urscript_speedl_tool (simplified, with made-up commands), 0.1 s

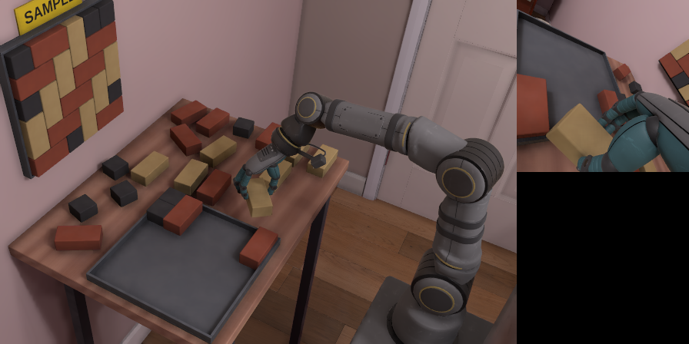R 59 845 907, 0 100 0, -97 0 -24, 38, tips 13 14 105, 17 64 105, 3 65 105. Base. Camera 940, 5 66 75, 100 -7 0

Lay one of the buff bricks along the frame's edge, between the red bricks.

speedl(in_tool([-0.014, 0.072, 0.001, -0.03, 0.00, -0.71]), a=5)
rq_move(180)
set_thumb([0.000, 0.000, 0.000])
set_index([0.000, 0.000, 0.000])
set_middle([0.000, 0.000, 0.000])
set_base([0.000, 0.000, 0.00])
